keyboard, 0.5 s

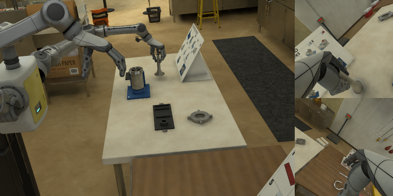R -183 404 1011, 0 100 0, 100 0 1, 104, tips 9 -10 133, 25 112 135, 7 113 135, -11 113 131. L -4 783 2084, 0 100 0, -96 0 27, 12, tips 16 -34 134, 26 -64 136, 7 -61 134, -11 -44 64. Base. Camera 1794, -4 45 89, 100 10 0

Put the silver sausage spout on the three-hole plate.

L> a1 r3 s1 x12 thumb 0 -1 -1 index 0 1 -1 ring 0 -2 -3
